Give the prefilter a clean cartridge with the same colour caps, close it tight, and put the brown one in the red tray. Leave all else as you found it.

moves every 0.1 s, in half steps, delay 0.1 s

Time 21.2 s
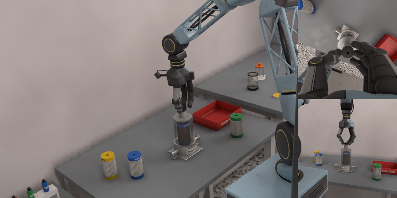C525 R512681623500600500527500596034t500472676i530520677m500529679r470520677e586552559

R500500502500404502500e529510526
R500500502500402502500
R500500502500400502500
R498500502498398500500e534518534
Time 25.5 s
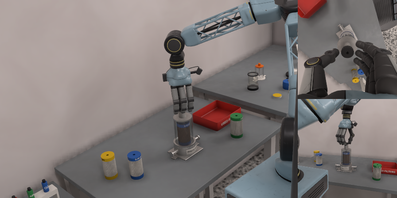C525 R512681624500600500505500400048t500463676i530533678m500535678r470533678e619581596

R500498500500602500500e468448455
R500498498502602500500
R500498500502602498500e466454454
R500500500500602498500
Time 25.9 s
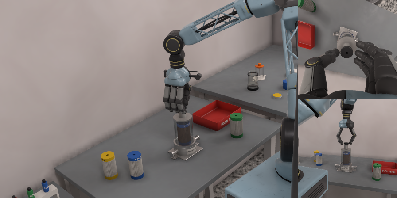C525 R512681624500600500439500421046t500464676i530533678m500534678r470534678e613571586

R500500500500604500500
R502498502500606500500
R500498500502606500500e462466457
R498500500500604498500
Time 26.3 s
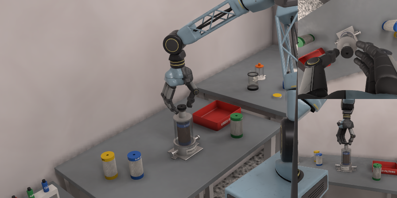C525 R512681624500600500402500482046t500464676i530533678m500534678r470534678e605562577

R500500500500602498500
R502498498500602498500e465476462
R500498498502602500500
R502500500502602500500
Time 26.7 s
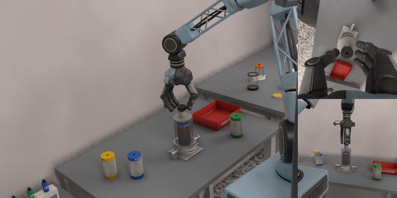C525 R512681624500600500414500551046t500464676i530533678m500534678r470534678e597557570

R500500500502602498500e469484471
R500500500500602498500
R500500500500600498500
R500500500500598500500
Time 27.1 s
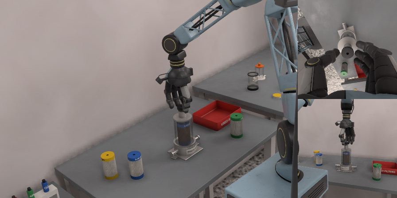C525 R512681624500600500469500595046t500464676i530533678m500534678r470534678e591554564

R498498498502598498500
R502500500502598498500e478492479
R500500500502598498500
R500500500500598500500
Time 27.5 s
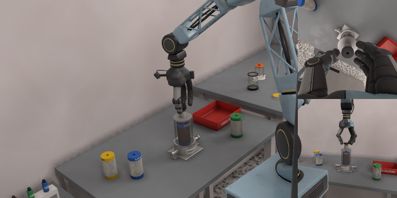C525 R512681624500600500537500593046t500464676i530533678m500534678r470534678e585552558

R500500500500598500500
R500498500500596498500
R500500500502594498500e482496486
R500500500502594498500
